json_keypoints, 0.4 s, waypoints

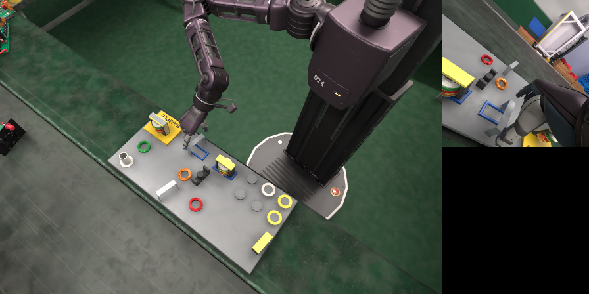R 434 -198 837, 1 -1 -100, 100 7 1, 52, tips 12 -5 105, 12 83 106, 5 36 62, -8 34 55, -18 33 50. Base. Camera 675 208 1617, -31 -37 -87, -76 65 0
{"arm": {"points": [433.0, -197.0, 956.9, 397.9, -200.1, 836.7, 469.6, -195.2, 837.1], "thumb": [12.4, -4.5, 104.8], "index": [12.5, 83.5, 105.5], "middle": [5.3, 36.3, 62.3], "ring": [-8.3, 34.0, 55.3], "little": [-18.1, 33.0, 49.8]}, "base": [0.0, 0.0, 0.000]}

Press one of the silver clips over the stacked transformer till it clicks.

{"arm": {"points": [434.0, -197.5, 938.1, 398.2, -200.6, 818.0, 470.5, -195.3, 818.2], "thumb": [12.5, -3.4, 104.6], "index": [12.6, 83.8, 105.2], "middle": [5.4, 36.8, 61.6], "ring": [-8.3, 34.1, 53.9], "little": [-17.9, 33.0, 49.8]}, "base": [-0.2, -0.2, 0.000]}
